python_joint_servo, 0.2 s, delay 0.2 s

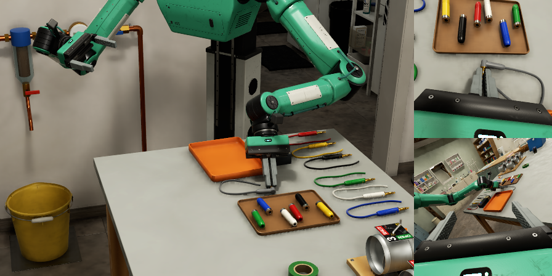R joints 35 21 -25 97 -71 70 -37, 582 -23 1128, -8 99 -7, 93 5 -35, 110. L joints 14 53 -17 96 -163 70 61, 621 582 908, 52 45 -73, 65 -76 0, 5. Torso joints 719. Camera 2023 1329 1752, -75 -51 -41, -56 83 0
right.servo_j([0.613, 0.368, -0.438, 1.686, -1.233, 1.230, -0.644])
right.gripper.move(0.110)
left.servo_j([0.246, 0.930, -0.295, 1.677, -2.837, 1.226, 1.069])
left.gripper.move(0.005)
torso.move(0.719)

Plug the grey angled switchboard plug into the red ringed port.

right.servo_j([0.623, 0.362, -0.441, 1.676, -1.235, 1.240, -0.667])
left.servo_j([0.247, 0.943, -0.287, 1.701, -2.813, 1.232, 1.058])
left.gripper.move(0.000)
